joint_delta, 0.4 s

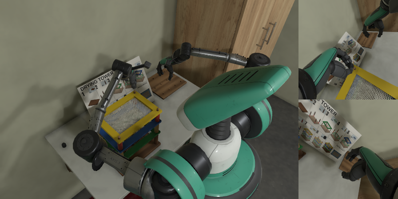R joints 94 74 -86 111 71 -66 40, 510 -303 265, -4 1 -100, 100 2 -4, 46, tips 15 16 125, 24 77 125, 6 77 125, -10 41 66, -22 39 60. L joints 87 20 -69 88 73 -72 32, 517 -81 332, -11 -13 -99, -79 61 0, 13, tips 15 -33 124, 24 -63 125, 6 -60 125, -10 -43 56, -22 -42 51. Torso joints 312. Base. Camera -162 498 1139, 49 -50 -71, -70 -71 2

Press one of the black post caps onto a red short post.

R500500500500500500500501t500499499i500500500m500500500r500500500l500499500 L478506489514481517507487t502487496i499507498m500505498r500500501l500500500 B500500500
